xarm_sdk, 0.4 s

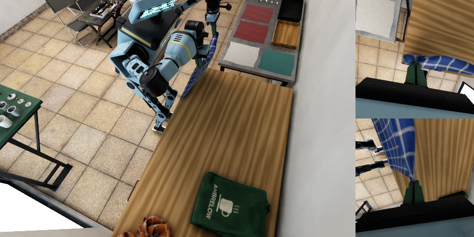R 413 -142 1153, 17 0 -99, 99 1 17, 2. L 408 147 1167, 18 -1 -98, 0 -100 1, 2. Base. Camera 621 -856 1852, -24 45 -86, 92 38 -5
right.set_servo_cartesian([412.9, -141.7, 1152.9, 170.1, 0.3, 90.4])
right.set_gripper_position(17)
left.set_servo_cartesian([407.6, 147.3, 1167.2, 179.6, -10.3, 0.3])
left.set_gripper_position(18)
base.move(0.0, 0.0, 0.0)

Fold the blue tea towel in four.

right.set_servo_cartesian([414.0, -142.2, 1152.4, 170.2, 0.3, 90.4])
right.set_gripper_position(0)
left.set_servo_cartesian([408.7, 147.0, 1166.9, 179.6, -10.3, 0.3])
left.set_gripper_position(0)
base.move(-0.5, 0.0, 0.0)
